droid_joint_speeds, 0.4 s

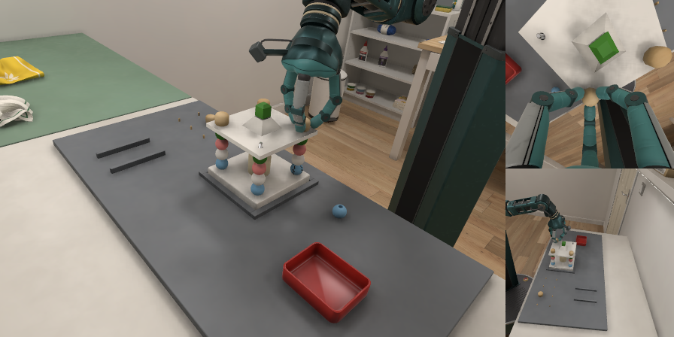R joints -41 0 109 17 -73 155, 329 260 153, 0 0 -100, -39 -92 0, 21, tips 0 -18 151, 17 10 151, -16 9 151. Torso joints 836. Base. Camera 425 835 429, -1 -83 -56, -100 -2 5

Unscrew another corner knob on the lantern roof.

[0.23, 0.34, -0.41, 0.86, -1.09, -1.90, 0.96, 0.000, 0.009, -0.005, -0.008, -0.008, -0.007, 0.011, -0.006, -0.006, 0.000, 0.000, 0.000, 0.000]
